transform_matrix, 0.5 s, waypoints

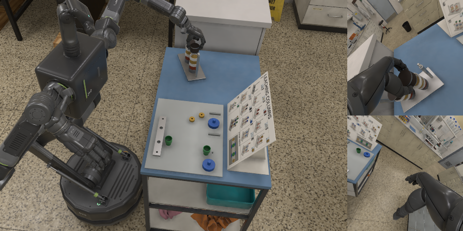R 301 -398 427, 0 0 -100, 100 0 0, 96, tips 15 -12 123, 21 106 124, 4 106 125, -13 107 122, -28 104 102. L 390 567 186, 0 0 -100, -90 -43 0, 43, tips 15 -17 125, 25 -76 125, 7 -75 125, -10 -43 56, -22 -42 51. Base. Camera 708 -855 1283, -18 63 -76, 95 32 3
right matrix: 0.001 1.000 -0.001 0.301 1.000 -0.001 -0.003 -0.398 -0.003 -0.001 -1.000 0.427; gripper: 0.096; thumb: 0.015 -0.012 0.123; index: 0.021 0.106 0.124; middle: 0.004 0.106 0.125; ring: -0.013 0.107 0.122; little: -0.028 0.104 0.102
left matrix: 0.426 -0.905 -0.004 0.390 -0.905 -0.426 -0.004 0.567 0.002 0.005 -1.000 0.186; gripper: 0.043; thumb: 0.015 -0.017 0.125; index: 0.025 -0.076 0.125; middle: 0.007 -0.075 0.125; ring: -0.010 -0.043 0.056; little: -0.022 -0.042 0.051
base: 0.000 0.000 0.000

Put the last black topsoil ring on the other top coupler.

right matrix: 0.001 1.000 -0.001 0.301 1.000 -0.001 -0.003 -0.399 -0.003 -0.001 -1.000 0.427
left matrix: 0.427 -0.904 -0.002 0.394 -0.904 -0.427 0.002 0.574 -0.003 0.001 -1.000 0.160; gripper: 0.028; thumb: 0.016 -0.033 0.122; index: 0.024 -0.068 0.124; middle: 0.006 -0.068 0.123; little: -0.021 -0.041 0.051
